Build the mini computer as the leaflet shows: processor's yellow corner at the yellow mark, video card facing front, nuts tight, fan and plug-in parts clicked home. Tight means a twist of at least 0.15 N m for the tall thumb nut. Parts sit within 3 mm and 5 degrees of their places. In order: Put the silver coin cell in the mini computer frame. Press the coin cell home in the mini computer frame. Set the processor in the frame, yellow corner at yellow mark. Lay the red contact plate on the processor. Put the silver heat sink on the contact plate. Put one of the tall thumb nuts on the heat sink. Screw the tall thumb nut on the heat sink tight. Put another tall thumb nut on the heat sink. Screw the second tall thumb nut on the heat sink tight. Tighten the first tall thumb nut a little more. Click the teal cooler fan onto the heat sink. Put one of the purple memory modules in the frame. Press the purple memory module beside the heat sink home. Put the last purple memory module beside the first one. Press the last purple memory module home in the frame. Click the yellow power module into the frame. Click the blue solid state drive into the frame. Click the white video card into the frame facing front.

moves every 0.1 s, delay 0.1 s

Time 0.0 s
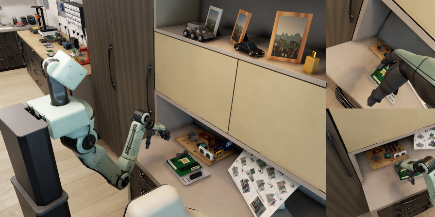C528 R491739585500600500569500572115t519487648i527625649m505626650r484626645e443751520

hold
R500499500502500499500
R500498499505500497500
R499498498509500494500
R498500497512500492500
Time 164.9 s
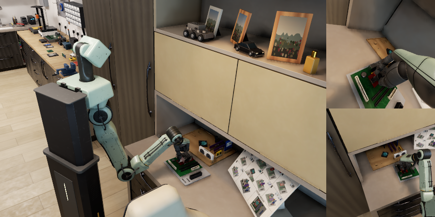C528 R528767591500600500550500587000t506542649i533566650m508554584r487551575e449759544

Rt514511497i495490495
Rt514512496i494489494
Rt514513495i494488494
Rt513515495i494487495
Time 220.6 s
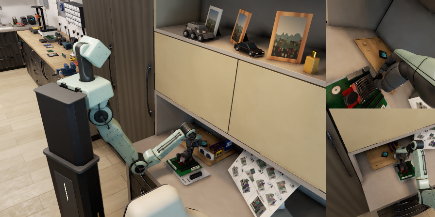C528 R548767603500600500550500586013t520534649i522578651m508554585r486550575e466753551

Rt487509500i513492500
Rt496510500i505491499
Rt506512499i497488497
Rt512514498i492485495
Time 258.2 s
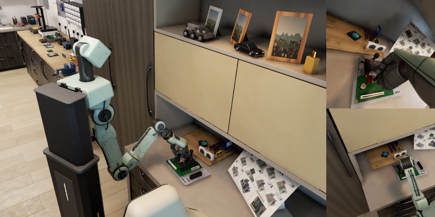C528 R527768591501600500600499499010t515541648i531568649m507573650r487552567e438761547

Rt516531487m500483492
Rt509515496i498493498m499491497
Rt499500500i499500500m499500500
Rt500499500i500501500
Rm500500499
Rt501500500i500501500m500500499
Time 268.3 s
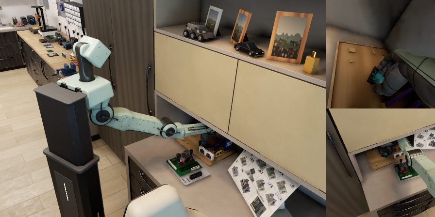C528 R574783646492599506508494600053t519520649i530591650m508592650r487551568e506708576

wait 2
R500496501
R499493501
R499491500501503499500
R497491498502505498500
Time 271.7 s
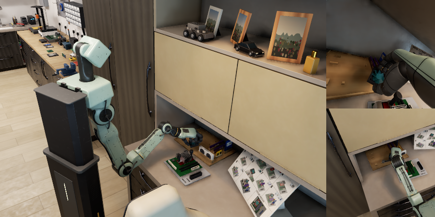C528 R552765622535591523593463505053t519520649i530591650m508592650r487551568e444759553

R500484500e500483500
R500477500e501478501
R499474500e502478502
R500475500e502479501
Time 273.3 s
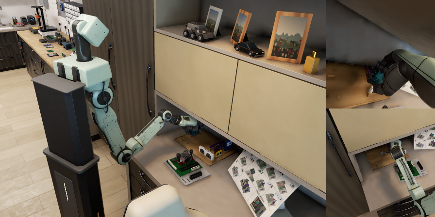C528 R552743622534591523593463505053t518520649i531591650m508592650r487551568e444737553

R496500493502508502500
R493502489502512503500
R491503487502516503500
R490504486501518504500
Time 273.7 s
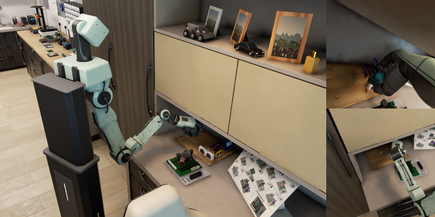C528 R550743618535592521594467491053t518520649i531591650m508592650r487551568e443737553

R490505486501518504500
R491506485502517504500t504537491
R491507485501517505500
R492507485501518505500
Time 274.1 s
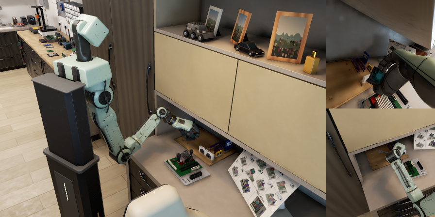C528 R546746611534593514590473465053t518520649i531591650m508592650r487551568e442737554

R492508486501518505500
R492510486500517506500
R493511487500517507500
R493512488500517507500
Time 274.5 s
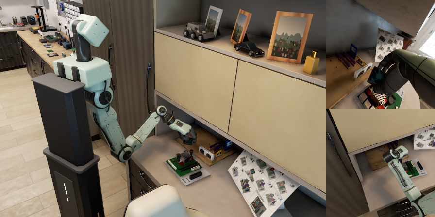C528 R542750605529595507579480442053t518520649i531591650m508592650r487551568e443736557

R494513488500517507500
R494514489500517508500
R495515489500516508500
R496516491500515508500
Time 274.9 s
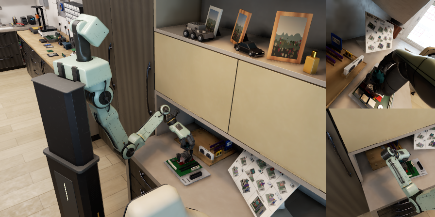C528 R539756599520598502563488423053t518520649i531591650m508592650r487551568e447734561

R497516493500514508500t505537490
R498514496500509506500
R499512498500505503500
R500508499
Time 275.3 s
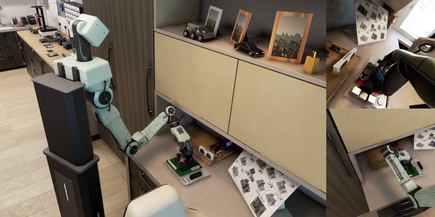C528 R537763597511599499550494414053t519520649i531591650m508592650r487551568e452732564

hold
hold
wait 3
R500504499501499501500t504542488i498478496m499479494
R500508499t504543486i498478495m499478493
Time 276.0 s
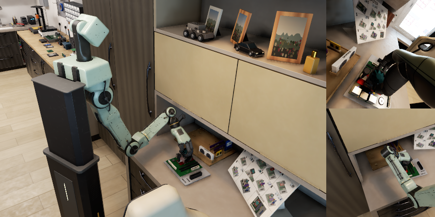C528 R537764597511599499549494413053t520520649i531591650m508592650r487551568e452732564

R500508499
R500506499t504544486
R499504500
hold
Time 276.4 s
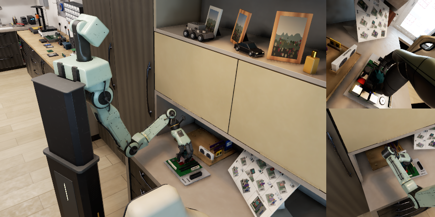C528 R537767596510600500550495413052t520520648i531591650m508592650r487551568e452733563

R500500500
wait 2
R500504500
R500507500
R500511500
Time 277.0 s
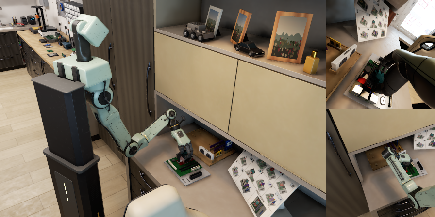C528 R537768596510600500550495413052t519520648i531591650m508592650r487551568e452733563

R500514500
hold
hold
R500510500
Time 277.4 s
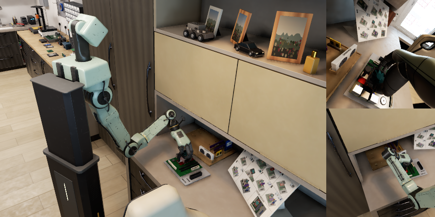C528 R537768596511599501550495413052t519520648i530591650m508591649r487551568e452733563

R500506500
R500503500
R500500500
hold
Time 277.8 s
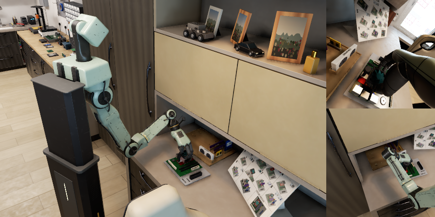C528 R537768596510599500550495413052t519520648i530591650m508591649r487551568e452733563

hold
Rt502523496i499489498m500489497
Rt499500500i500499500m500499500
Rt500499500i500501500m500501500
hold
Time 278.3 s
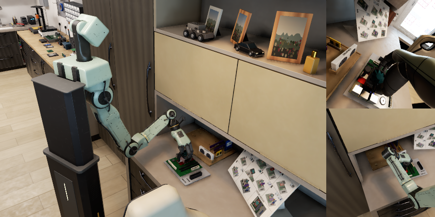C528 R537768596510600500550495413055t519518649i531592650m508593650r487551568e452733563

Rt500501500i500501500m500501500
Rt500500499i500501500
Rt500496500i500505500m500504500r500500501
Rt500493500i500508500m500508500r500498505
Rt500495500i500505500m500507500r500499506
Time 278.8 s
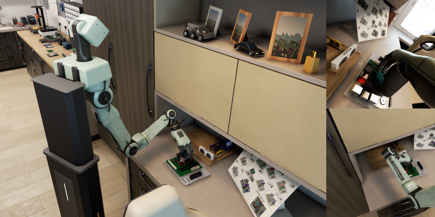C528 R537768596510600500550495413062t519515648i531597650m508596650r487551568e452733563

Rt500499500i500501500m500502500r500499507
R500497500t500502500i500498500m500498500r500499506
R500492500r500499505
R500489500r500499503
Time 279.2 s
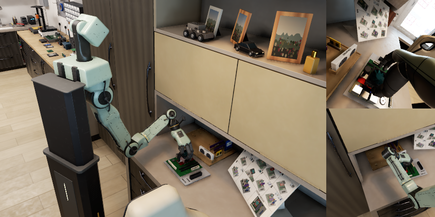C528 R537767596510600500550495413067t519513648i531599650m508599650r487549577e452733563

R500489500
R500492500r500500501
R500496500
hold
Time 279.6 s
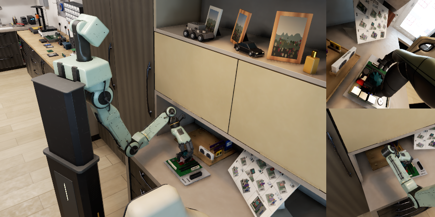C528 R537763596510600500550495413066t519514648i531599650m508599650r487549579e452732564

hold
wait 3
R502497502501499497500t500504500i500497500m500497500
R505494503502499493500t500507500i500493500m500493500
R510494505503499489500t500510500i500490500m500490500
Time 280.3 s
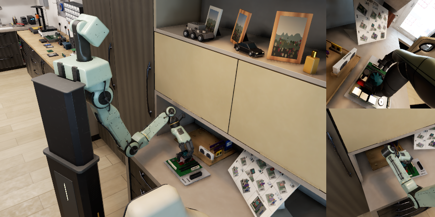C528 R538762597513599501550495414062t519516648i531597650m508597650r487549580e452733564

R517496508504499487500t500511500i500489500m500489500
R526498513505499486500t500510500i500489500m500489500
R533499516505499486500t500509500i500489500m500490500
R536501517504499488500t500509500i500489500m500490500
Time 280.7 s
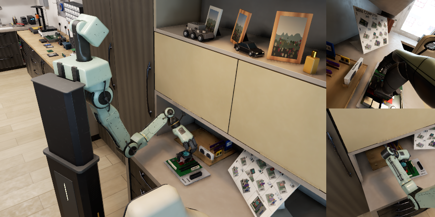C528 R548761601531595507550490414036t519528648i531583650m508583650r487549580e451733563

R535503517503499490500t500509500i500494500m500495500
R529502514502499493500t500508500i500494500m500495500
R522502510502499496500t500503500m500496500
R512501506t500503500
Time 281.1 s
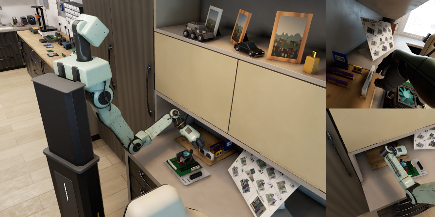C528 R562761608543590511550487414017t520538649i531573650m508575650r487549580e456730567

Rt500505499i500496499m500497499r500500499
Rt499500500i500500499m500499500r500499500
Rt500500501i500501500
Rt500499501r500500501
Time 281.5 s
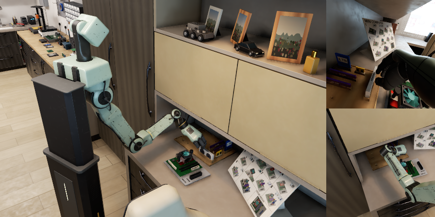C528 R564762609543589512550488414013t519540649i531572650m508572650r487548580e458729569

hold
Re500505500
R500499500e501510501
Re502513502
Re502514502
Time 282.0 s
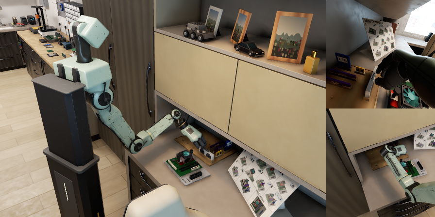C528 R564762609543589513550488414013t519540649i531572650m508572650r487548580e458731569

Re502515502
Re503516503
Re503517503
Re503517503
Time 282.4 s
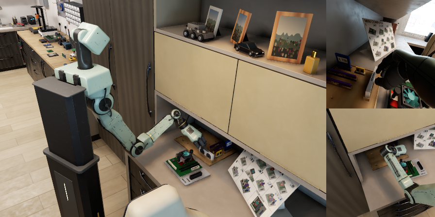C528 R564762609543589513550488414013t519540649i531572650m508572650r487548580e459738570

Re504517504
Re504516504
Re503513503
R500501500e502510502
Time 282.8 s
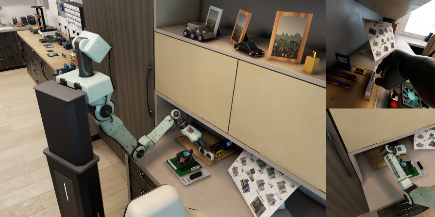C528 R564762609543589513550488414013t519540649i531572650m508572650r487548580e461745571

Re502508502
hold
hold
hold
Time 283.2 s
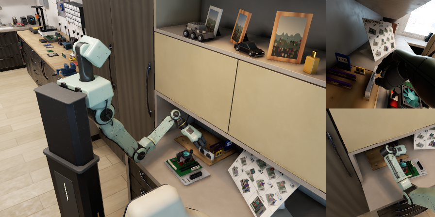C528 R564762609543589512550488414013t519540649i531572650m508572650r487548580e462749572

hold
R509502504499499499500
R520505510
R530507515
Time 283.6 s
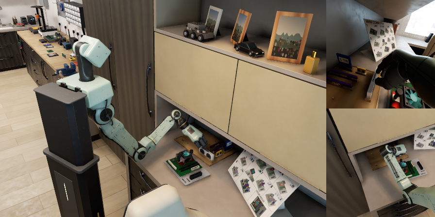C528 R568763611544589512551486415013t519540649i531572650m508572650r487548580e464747574

R536507518499499501500
R535507517498499503500
R531507516497499505500
R528507515497499506500
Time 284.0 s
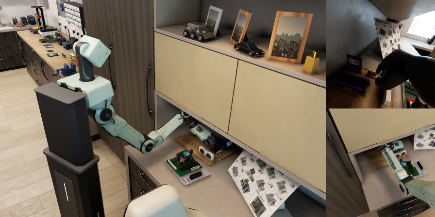C528 R582766618541591510552486416013t519540649i531572650m508572650r487548580e473739580

R523507512496500507500
R519508510496500508500
R514508508496500507500
R508508504498500505500
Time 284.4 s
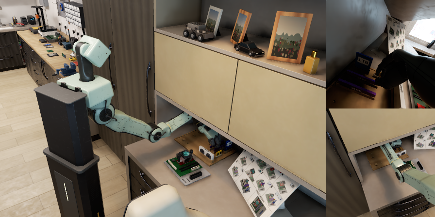C528 R591770623530595504554487417013t519540649i531572650m508572650r487548580e486724588

R503508502
R500505500
R499501500500500500500
hold
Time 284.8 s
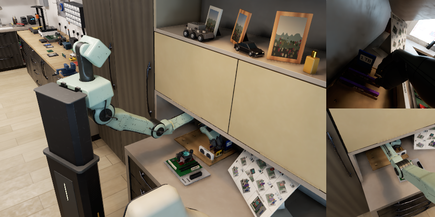C528 R592772623527596503554487417013t519540649i531572650m508572650r487548580e490718590

hold
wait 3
R502495501
R503492502499499499500
R502498502
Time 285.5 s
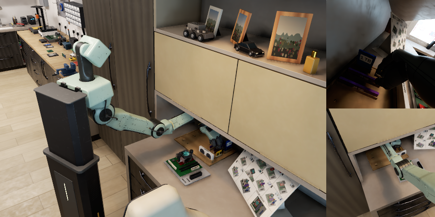C528 R592772623527596503554487417013t519540649i531572650m508572650r487548580e490718591

R500507501500499501500
hold
hold
R500500500
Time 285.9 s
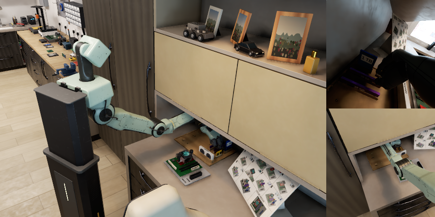C528 R593772624527596503555487418013t519540649i531572650m508572650r487548580e490717591

hold
hold
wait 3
R500506500
R500511500501501499500
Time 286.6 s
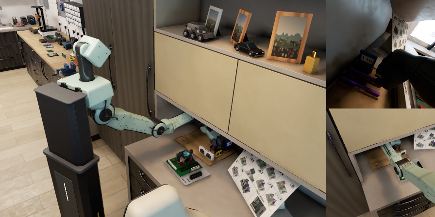C528 R593772624527596503555487418013t519540649i531572650m508572650r487548580e490717591

R500512500
R500510500500500500500
R500508500
R500506500
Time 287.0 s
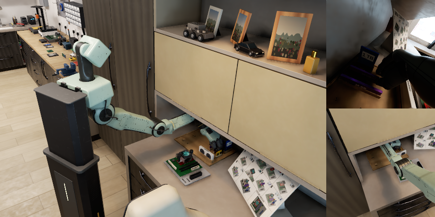C528 R593777624528596503554487417013t519540649i531572650m508572650r487548580e491717591

hold
hold
hold
R500500500t500505500i500496500m500496500
Rt500507500i500495500m500495500
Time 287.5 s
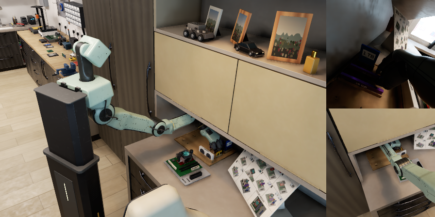C528 R593779624528596503555487417013t519540649i531572650m508572650r487548580e491716591

Ri500494500m500495500
Rt500501500i500494500m500495500
Rt500506498i499498499m500498499r500500499
Rt501513495i499496497m500496497r500500497
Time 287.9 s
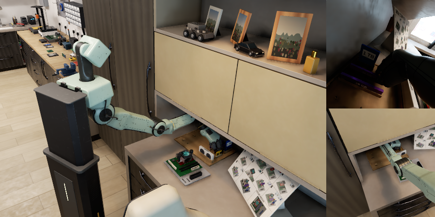C528 R593779624528596503555487417004t519544650i531567651m508567651r487548580e491716592

Rt502521493i498494497m500494496r500500496
Rt502520493i498492497m499492496r500500496
Rr500500496
R500497500r500500497
